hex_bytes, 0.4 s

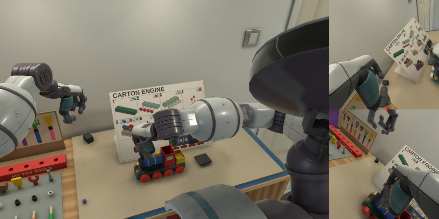R -71 695 726, -3 100 7, -57 -7 82, 0, tips 23 50 131, 28 63 133, 9 55 83. L -315 571 782, 6 100 -1, -24 0 -97, 15, tips 24 -34 133, 26 -83 135, 9 -54 92. Base. Camera 822, 1 56 83, 100 -2 0

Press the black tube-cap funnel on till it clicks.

80080C740800800800FF380080080080080080080180E7DE800800800800800800E06800800800800800800800800800800800800
